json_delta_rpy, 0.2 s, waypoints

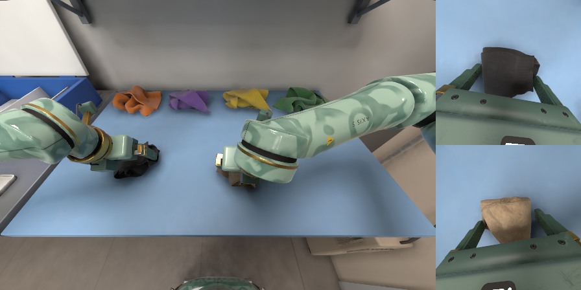R 446 -65 833, 43 0 -90, -7 -100 -3, 108. L 474 240 832, 42 0 -91, 9 -100 4, 109. Base. Head 0 50. Camera 241 0 1166, 64 0 -77, 0 -100 0

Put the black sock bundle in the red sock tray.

{"right": {"position": {"x": 7.5, "y": 1.0, "z": -13.5}, "rotation": {"roll": 0.0, "pitch": 0.0, "yaw": 0.5}}, "left": {"position": {"x": 4.5, "y": 2.1, "z": -13.6}}, "base": {"forward": 0.1, "left": 0.1, "turn_left": 0.0}}
